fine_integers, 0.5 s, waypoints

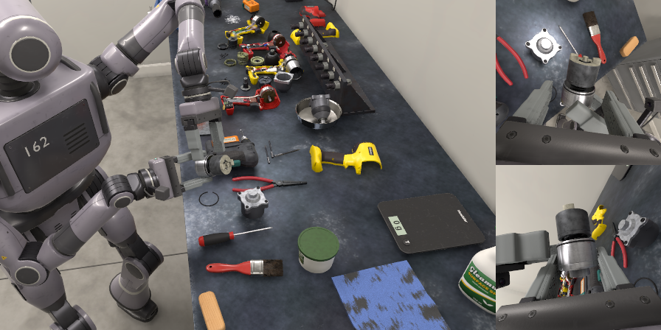R 441 185 150, 44 89 -7, 46 -29 -84, 54. L 447 203 189, 43 -31 -85, 2 -94 35, 75. Camera 990 -399 876, -43 60 -67, 82 58 0
44088,18463,14997,-16972,-998,-7882,5436,44697,20258,18933,27261,1332,6101,7518

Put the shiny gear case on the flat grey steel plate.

44040,18454,15123,-16900,-1020,-7924,3992,46186,19224,16097,27289,1230,6031,7518
